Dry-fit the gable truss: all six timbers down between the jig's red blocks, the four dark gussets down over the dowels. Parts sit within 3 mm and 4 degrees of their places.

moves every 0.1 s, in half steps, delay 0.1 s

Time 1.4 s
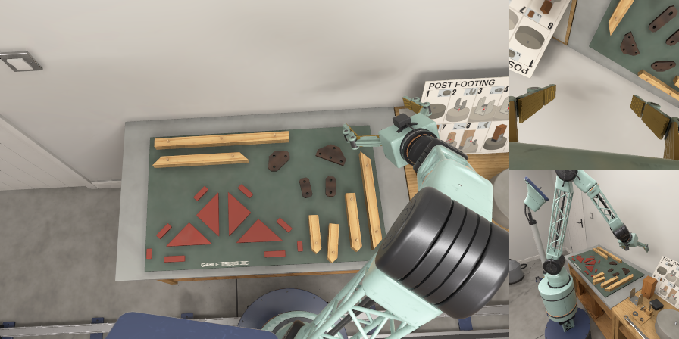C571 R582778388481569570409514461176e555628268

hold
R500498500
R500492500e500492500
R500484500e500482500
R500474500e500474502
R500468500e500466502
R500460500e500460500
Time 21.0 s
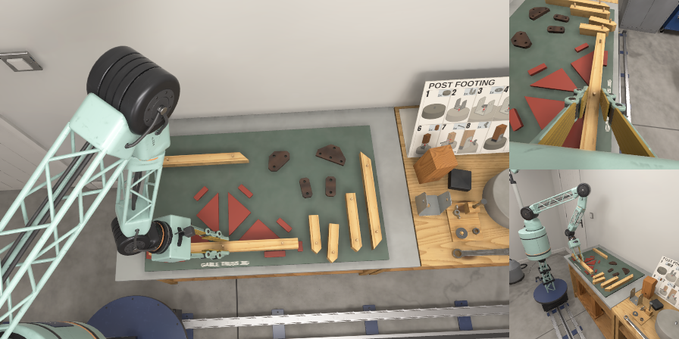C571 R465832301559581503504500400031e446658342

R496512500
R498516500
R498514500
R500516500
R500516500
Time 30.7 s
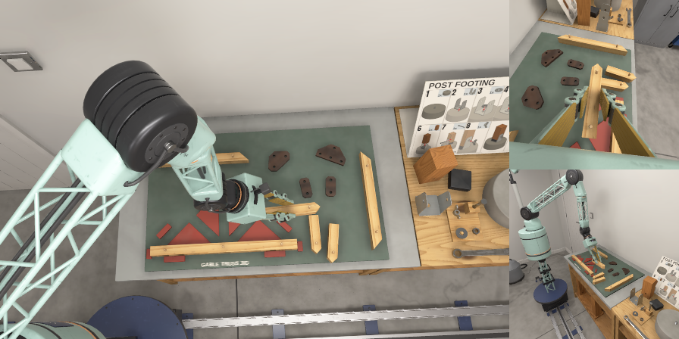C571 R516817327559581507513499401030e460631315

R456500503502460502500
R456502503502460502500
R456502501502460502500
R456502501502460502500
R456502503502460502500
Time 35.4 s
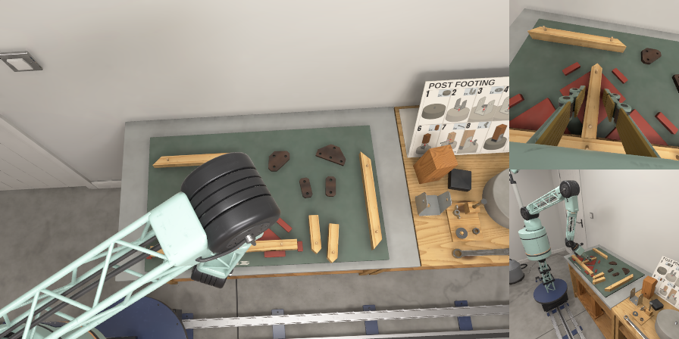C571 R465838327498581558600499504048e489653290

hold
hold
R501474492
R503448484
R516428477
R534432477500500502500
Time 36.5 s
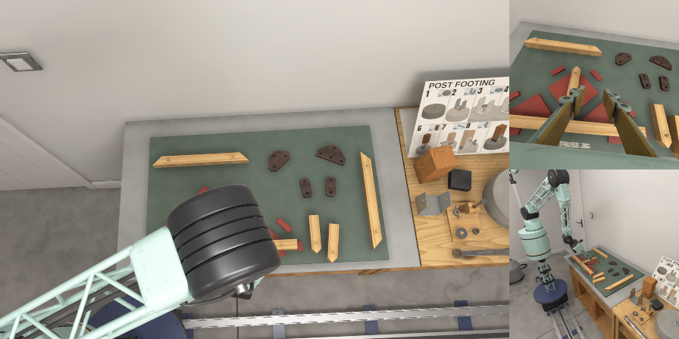C571 R486819319499580560600500501048e489634272

R613490480502508498500
R615496480502508498500
R615502480504506498500
R615506480504506498500
R613510480504508498500
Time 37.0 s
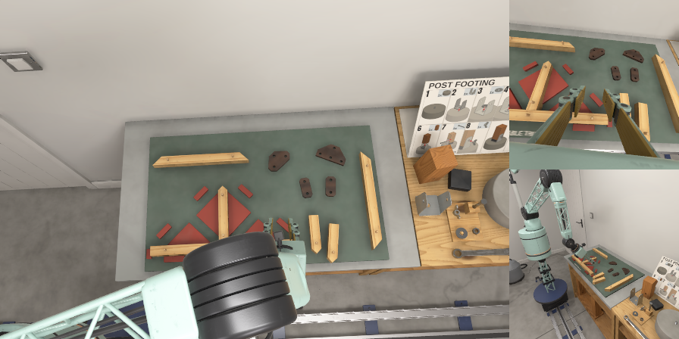C571 R515818314501579562600501497048e494634257

R613512482504510498500
R611516482
R609520482502508496500
R605520482504508496500
R583518486504508496500
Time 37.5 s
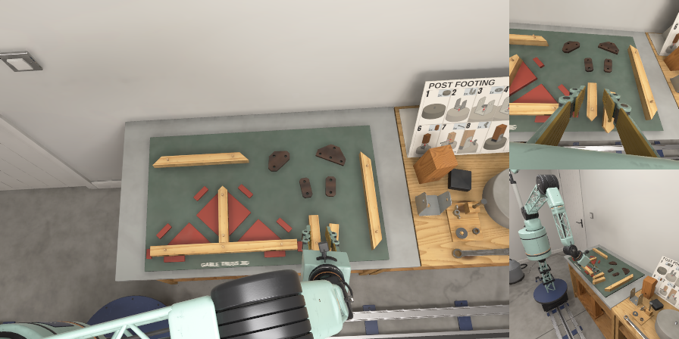C571 R544822308504578563600501493048e501644247

R562512492
R532506498
hold
hold
R498500502500504498500
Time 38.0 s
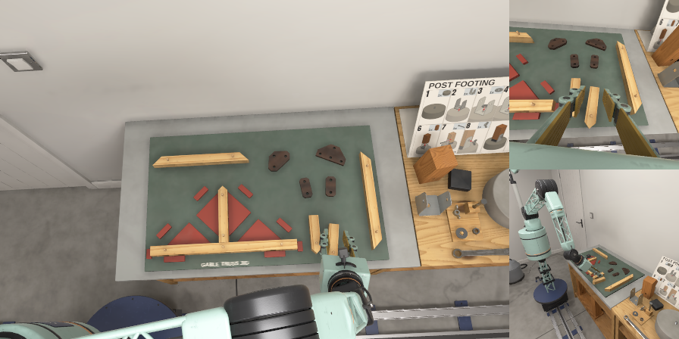C571 R555824306506577564600500490048e505651244

hold
hold
R500514506
R501530510
R501542514
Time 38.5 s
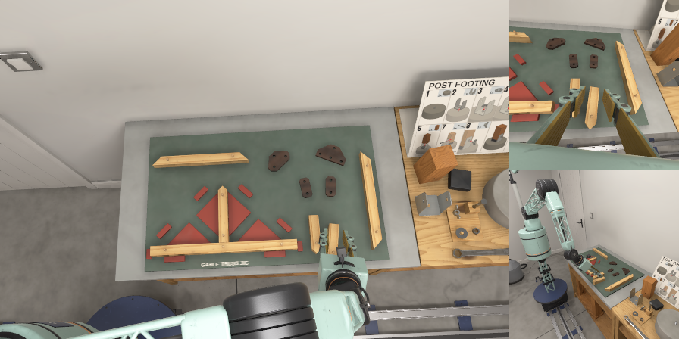C571 R555826307507577564599500489048e505651244

R501540512
R501532510
R501524508
R500514504
hold
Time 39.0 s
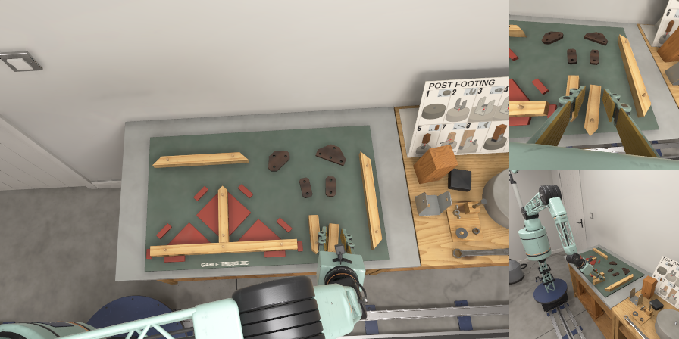C571 R555835310507577564599500489048e507660247

hold
R500500500500500500470
hold
hold
hold
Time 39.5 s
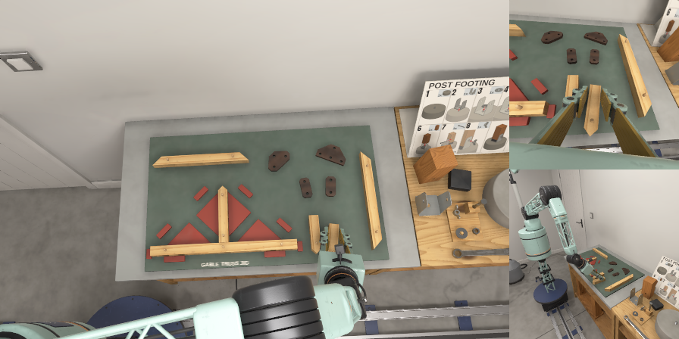C571 R555835310507577564599500489031e507660247

hold
hold
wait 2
R500474500
R498448500
R488428501500502500500
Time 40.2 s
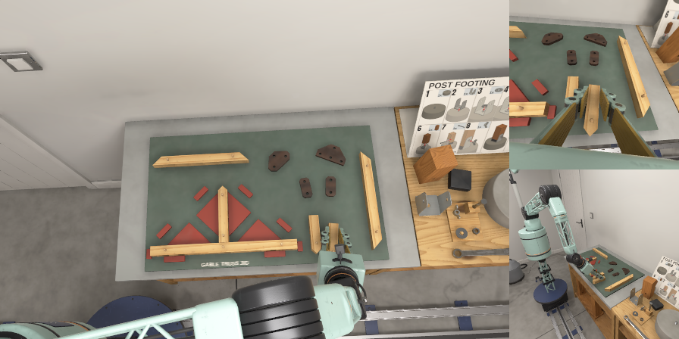C571 R555832310508576564599500489030e507659247

R472430506500506500500
R447446510500512502500
R425462515500518502500
R411480518500522502500
R403488519500522502500
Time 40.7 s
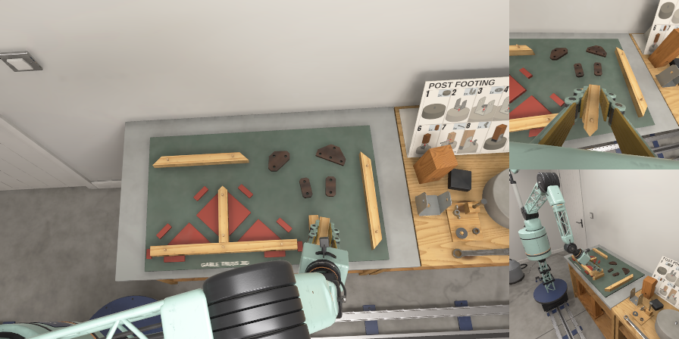C571 R543818312515576563597499477030e499641250

R399492519500522502500
R399494519500522502500
R397498519500524502500
R395502520500526502500
R395506520500526502500
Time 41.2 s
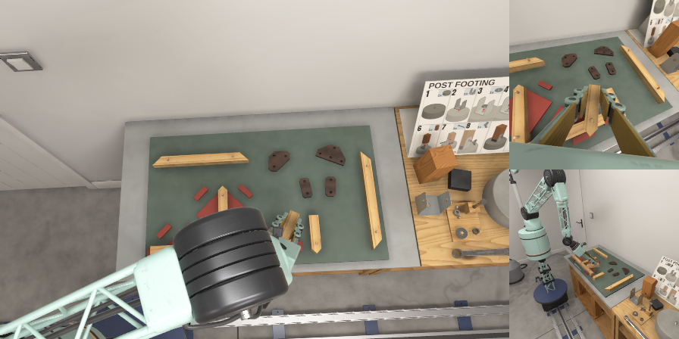C571 R517816316529576558590499456030e491633265

R393508520500526502500
R395510520500526502500
R401512519500524500500
R419520516498520500500
R443532512498516498500
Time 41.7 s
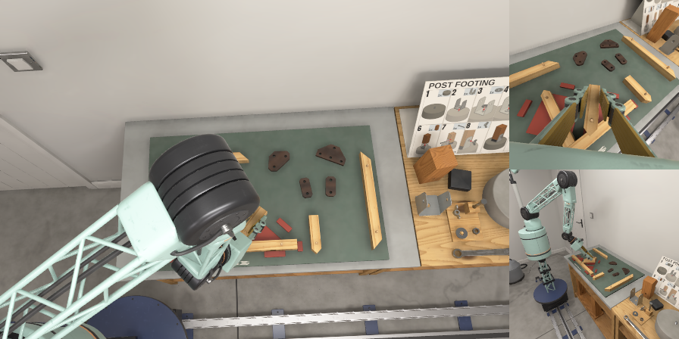C571 R490818321540576550578500437030e482637290

R469544508500508500500
R488544507
R498530502
hold
hold
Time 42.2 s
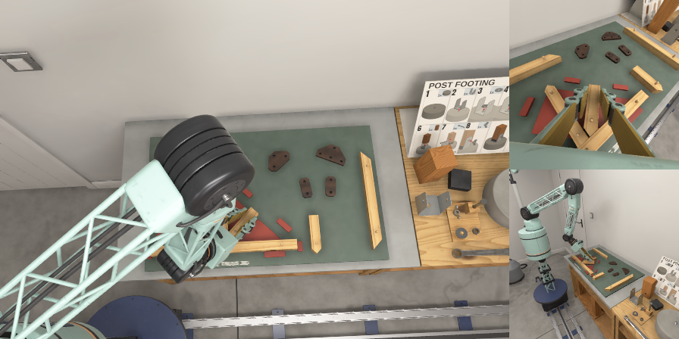C571 R485827322543576548574500433030e479650304

hold
hold
hold
hold
R500514500498504500500
R500528498498506500500
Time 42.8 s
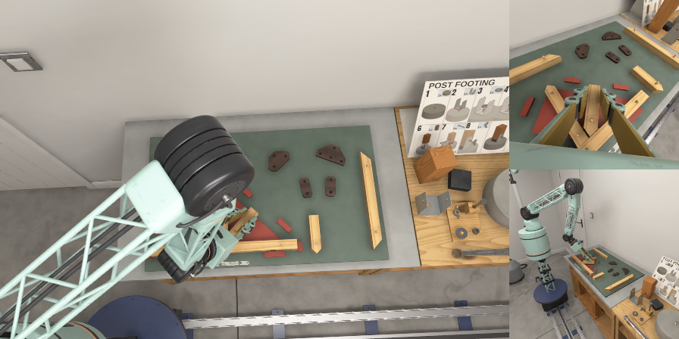C571 R485826322543577548574500433030e479650303

R498530494498506498500
R493522492
R494514494
R498514498
R500516500
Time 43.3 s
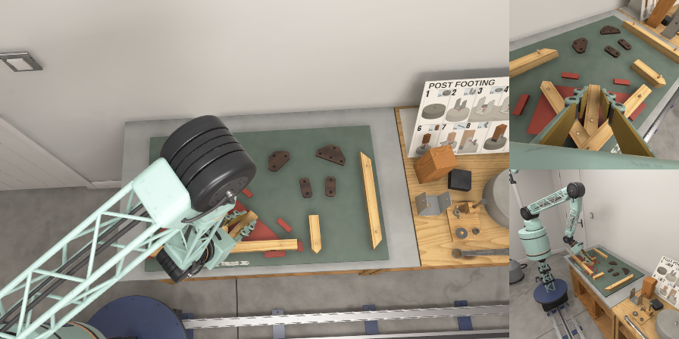C571 R484832321545577546572499431030e480657307

R500516500
R500512500
hold
hold
R500502500500500500517
hold
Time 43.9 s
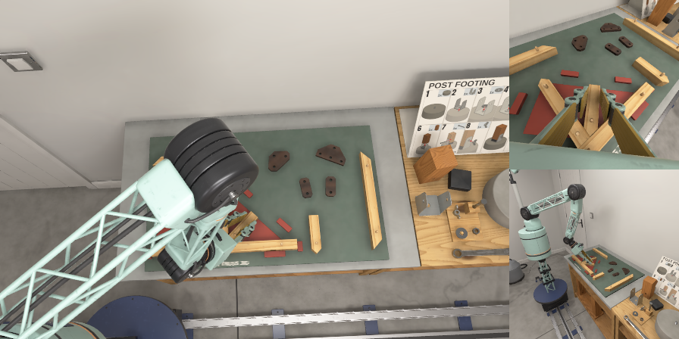C571 R484835321545577546572499431030e481660307

hold
hold
hold
hold
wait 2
R496476494
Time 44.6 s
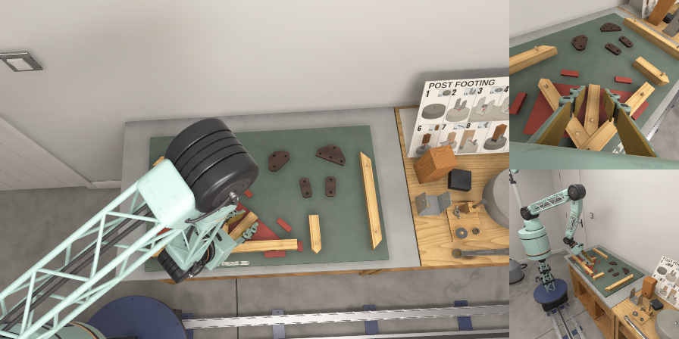C571 R484835321545577546572499431047e481660308

R487454491
R480438497500504500500
R473446512500508500500
R467460536500516500500
R462474553500522500500
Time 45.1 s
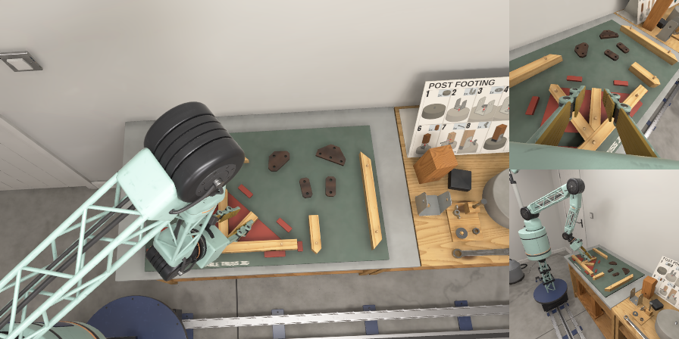C571 R479824322547577544569499428048e475650309

R459486567498524500500
R461488569498526498500
R461490569498526498500
R457496573498528498500
R455498575498528498500
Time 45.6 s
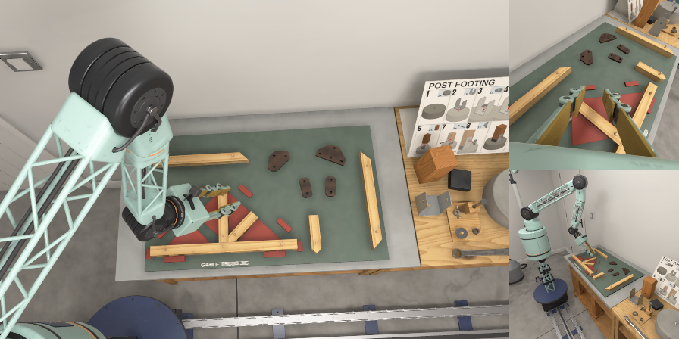C571 R470820338554577534553500415048e447642333

R452502582498530498500
R450506584498532498500
R446512588498534498500
R444516590498534500500
R446520590498532500500
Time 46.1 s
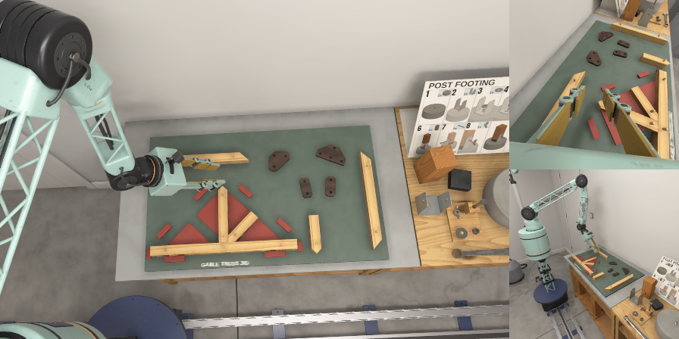C571 R458821360562576519529500404048e413639353

R446522588500530500500
R453520576500526500500
R464516559500520500500
R480510533500512500500
R491504515
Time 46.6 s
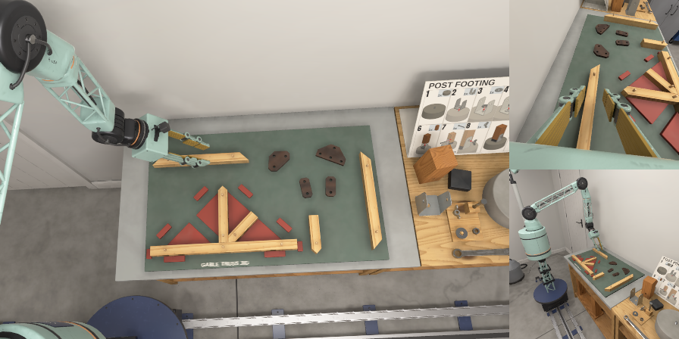C571 R447826379565576503505499400048e390644363

hold
R500500500502498502500
hold
R502500500
R504508500
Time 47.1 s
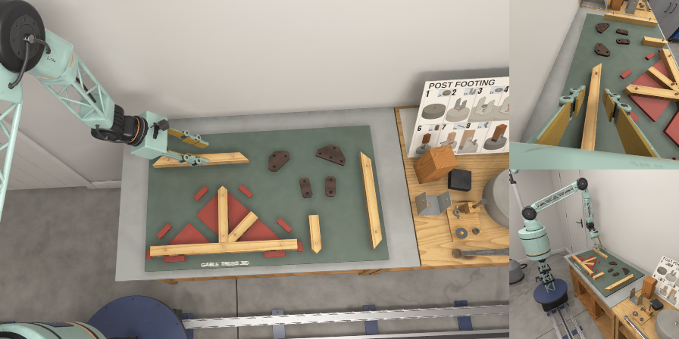C571 R446827380564576503505500400048e388645363

R508524499
R512538501
R514540501
R512536499
R510528501
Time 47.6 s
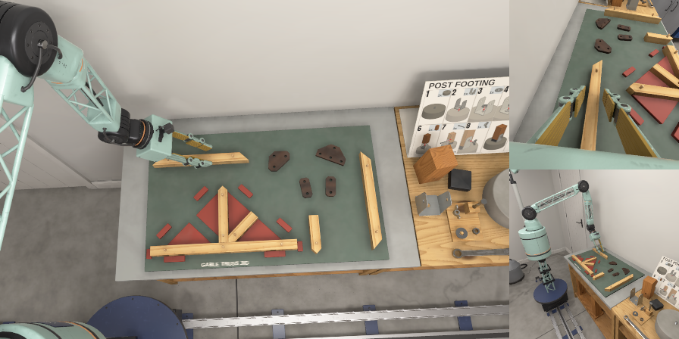C571 R449834380564576502504500400048e391651365

R506520500
hold
hold
hold
R500500500500500500470
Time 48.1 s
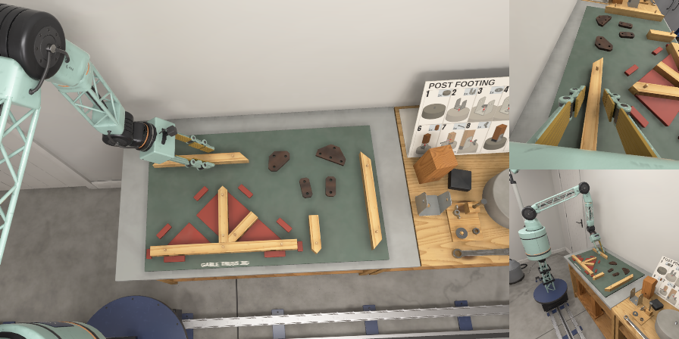C571 R450837380564576503505500400048e392655366

hold
hold
hold
hold
hold
hold
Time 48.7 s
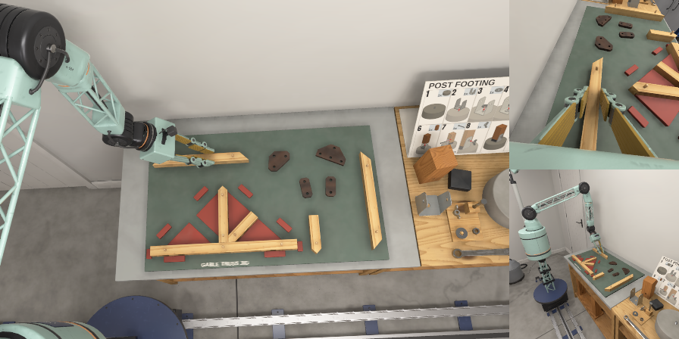C571 R450837380564576503504500400031e392655366

hold
R500476500
R500448500
R502430498500496502500
R506432496500492500500
R511450489498484500500
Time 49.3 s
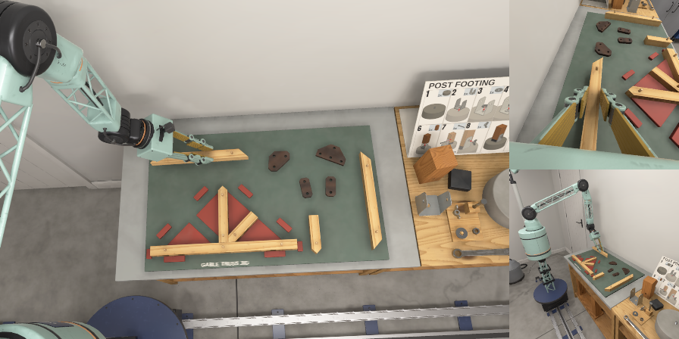C571 R450828380564576504506501400030e392646363

R515468485498478498500
R521486482500470500500
R523494480500466500500
R523496478500462500500
R523498478502462500500
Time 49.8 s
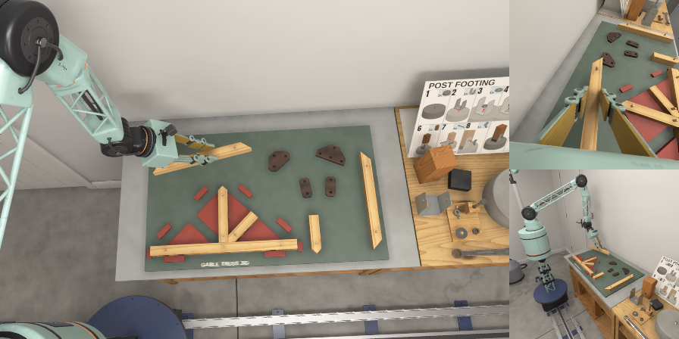C571 R454821376562576517528499404030e400638357

R523498478502462502500
R522498476500462502500
R522496476500462502500
R523498478500460502500
R523496478502460502500
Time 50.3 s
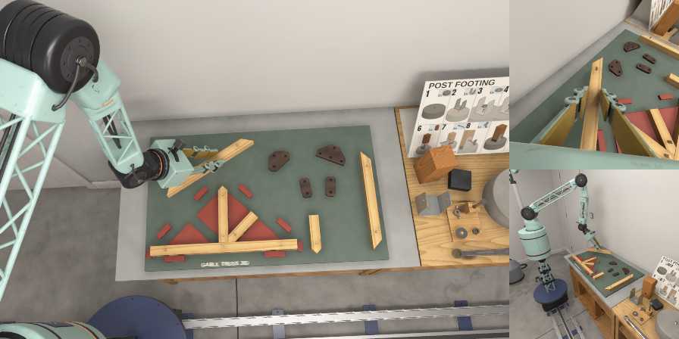C571 R459820370553576537558499418030e419637349

R522498476502460502500
R524498478502460502500
R524498478502460504500
R524498476500460504500
R524498476500460504500
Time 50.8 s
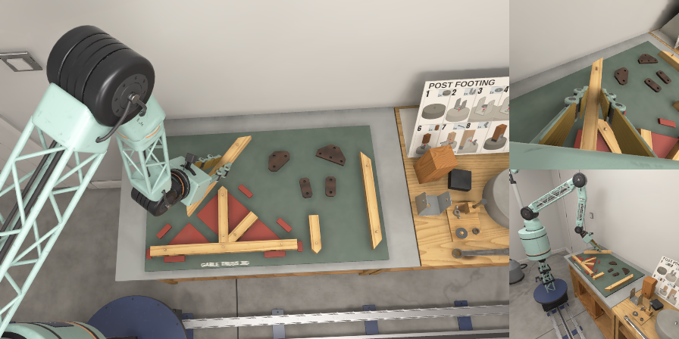C571 R465819365538576552582498443030e443637334

R524498476502460504500
R524498476502460504500
R524498476502460502500
R524498478502460502500
R524500476500460502500
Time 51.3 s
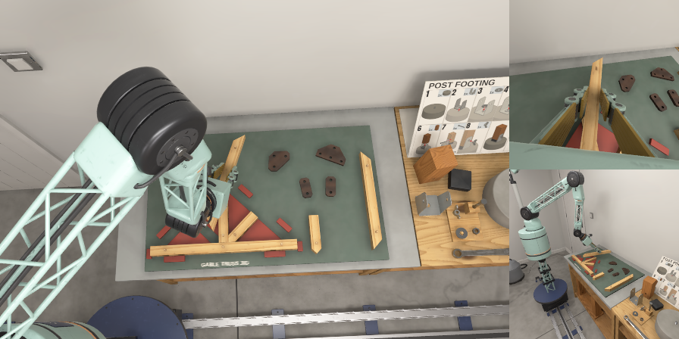C571 R470819359518577562596499474030e464636314

R526500476500460502500
R526500476500460502500
R526500476500462502500
R524500476500462502500
R524502476500462500500
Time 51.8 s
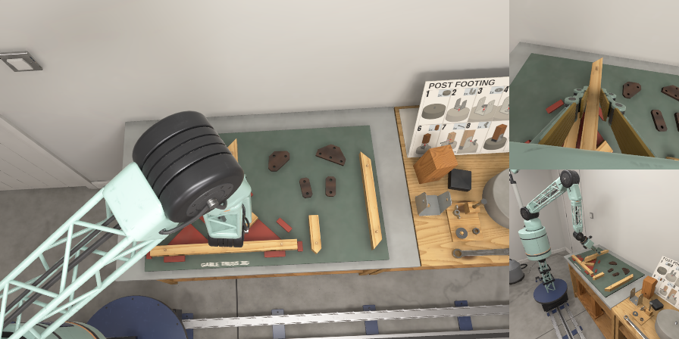C571 R476819353495577564600500508030e477636297

R526502476500462500500
R526502476500462500500
R524502478500462500500
R524504478500464500500
R523504478500464500500
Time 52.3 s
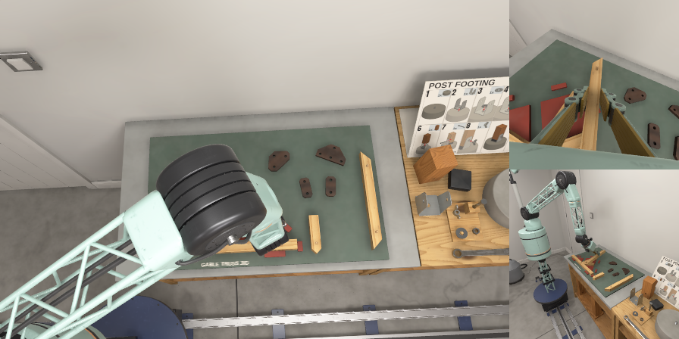C571 R482819347473576559591500542030e485639286

R522502476500464498500
R521502478498464498500
R519506481498468500500
R513518487498476500500
R509532491500484498500
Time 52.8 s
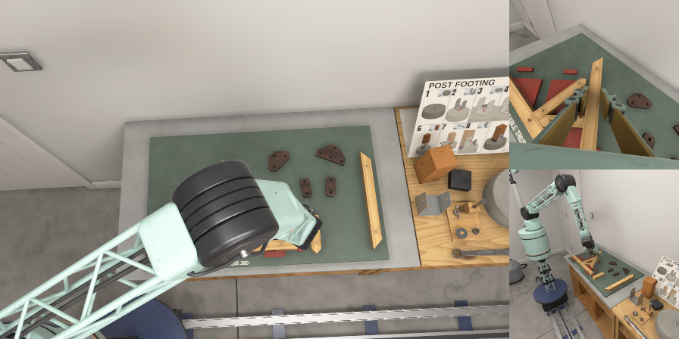C571 R487820341456576547573500568030e489644283

R506538496
R500538498500498498500
R500522500
R500508500
hold
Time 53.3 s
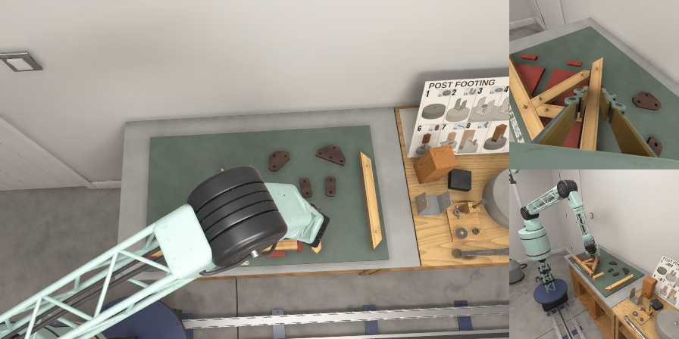C571 R488828339452576543567500574030e492653285

hold
hold
hold
hold
R500514498
R502528494502500500500
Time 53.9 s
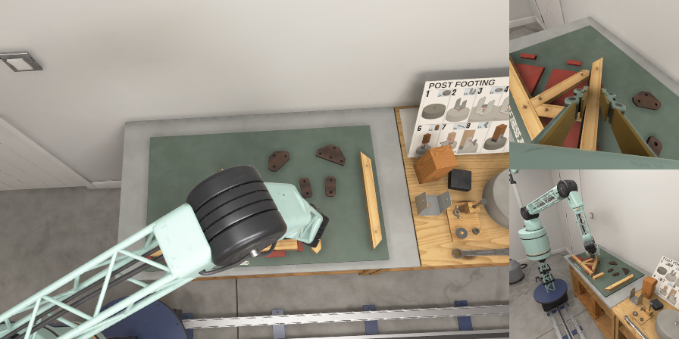C571 R488828339453577543568500574030e492652285

R499530492
R497520492
R498514494
R498514498
R500516498
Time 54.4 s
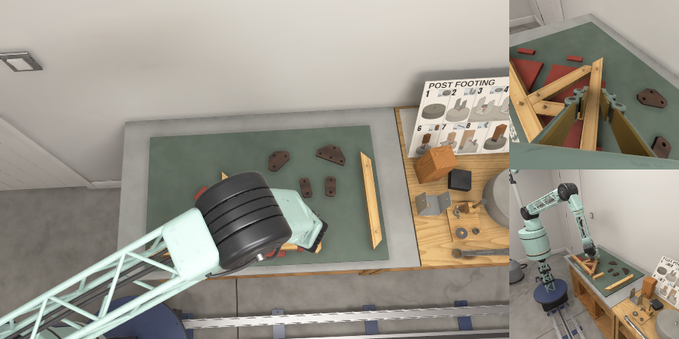C571 R488834338453576544568499574030e494658284

R500516500
R500510500
hold
hold
R500502500500500500517
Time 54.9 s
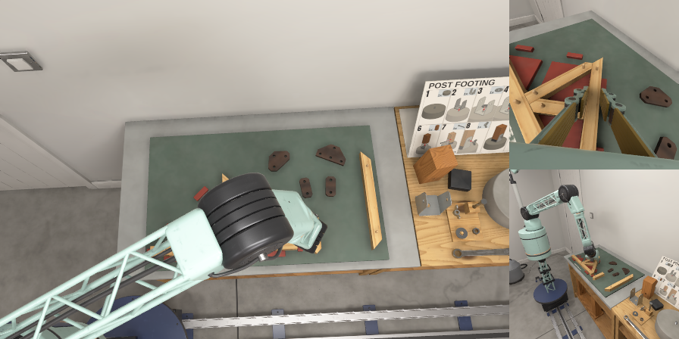C571 R488837338453576544567499574030e495661284

hold
hold
hold
hold
hold
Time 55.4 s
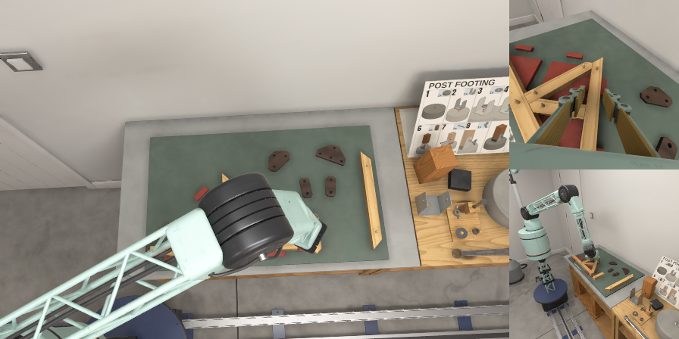C571 R488838338453576544567499574048e495661284

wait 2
R506474496
R515450487
R530430478500506500500
R542432471500512500500
R560446466500522502500
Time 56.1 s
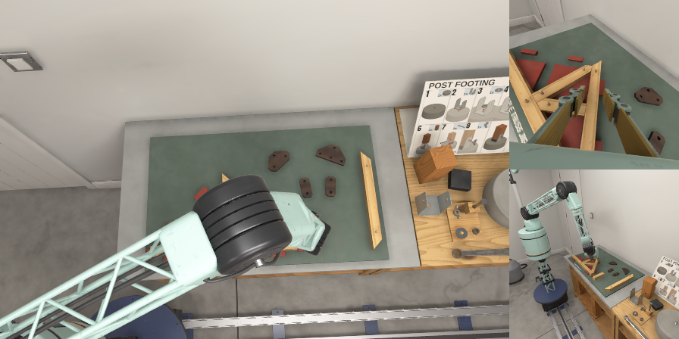C571 R491829335454577545569499573048e494653281

R571468461500530502500
R581488456500534502500
R583494456500536500500
R585498458500538500500
R583504458500540500500
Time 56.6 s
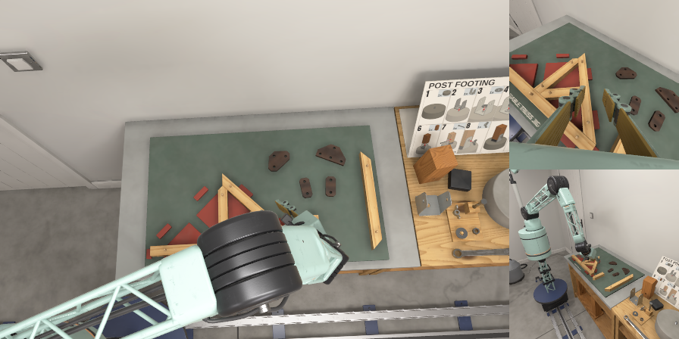C571 R509821325466576555585500553048e497646265

R585512456500540498500
R585516456500540498500
R581520458500538498500
R577522460500538498500
R562518467498530498500
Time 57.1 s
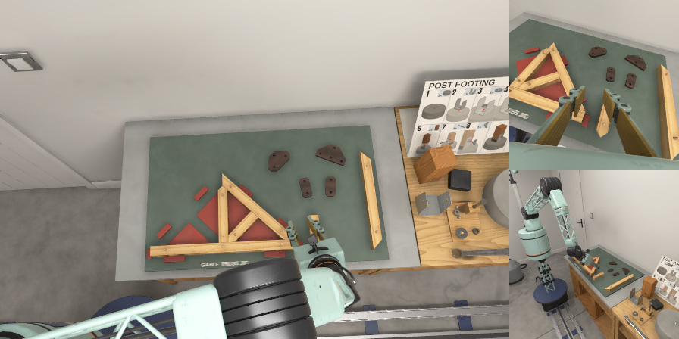C571 R531823314486576563598501521048e502648251

R546512477498522496500
R525506490498512496500
R508504497
R500500500500502498500
R500500500
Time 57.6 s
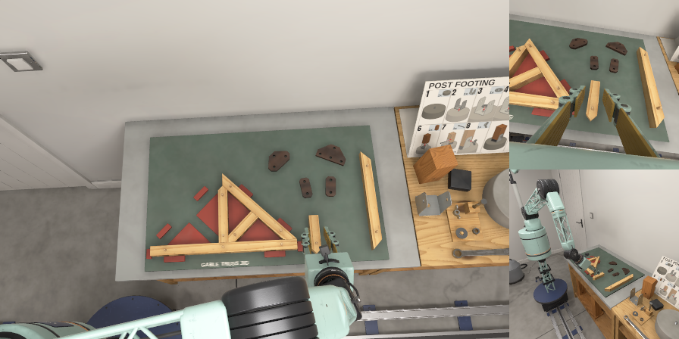C571 R541826308496577564600501505048e504651246

hold
hold
hold
R498516506
R499532512
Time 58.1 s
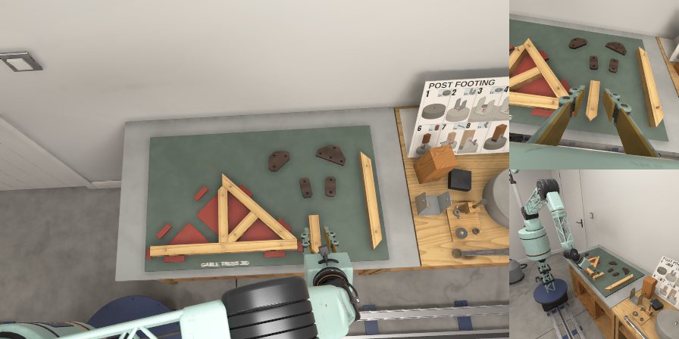C571 R541826308497576564600500505048e504650246

R499542514
R499540512
R499532510
R499526510
R500514506
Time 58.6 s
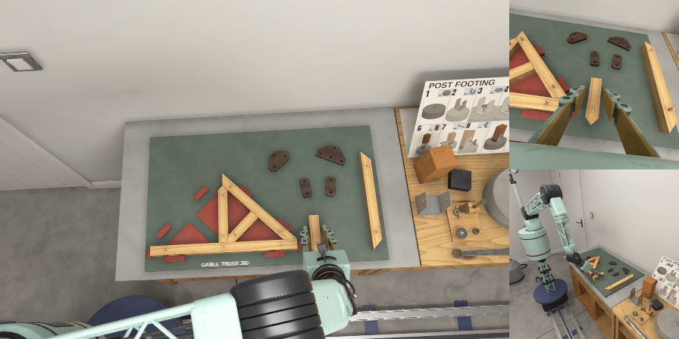C571 R540836312496576564600500505048e506659249

hold
hold
R500500498500500500470
hold
hold
